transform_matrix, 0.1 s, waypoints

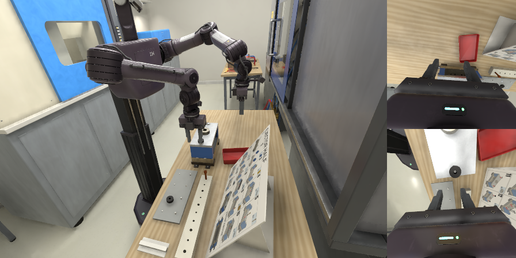R 442 -141 176, 0 1 -100, 98 19 0, 44. L 589 105 238, 0 0 -100, 25 -97 0, 62. Base. Camera 806 -739 624, -45 75 -49, 88 47 -10
right matrix: -0.187 0.982 -0.002 0.442 0.982 0.187 0.005 -0.141 0.005 -0.001 -1.000 0.176; gripper: 0.044
left matrix: 0.969 0.246 0.004 0.589 0.246 -0.969 -0.001 0.105 0.003 0.002 -1.000 0.238; gripper: 0.062
base: 0.000 0.000 0.000

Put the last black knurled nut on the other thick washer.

right matrix: -0.416 0.909 -0.005 0.438 0.909 0.416 0.005 -0.191 0.007 -0.002 -1.000 0.157
left matrix: 0.969 0.246 0.009 0.589 0.246 -0.969 0.000 0.105 0.008 0.002 -1.000 0.238
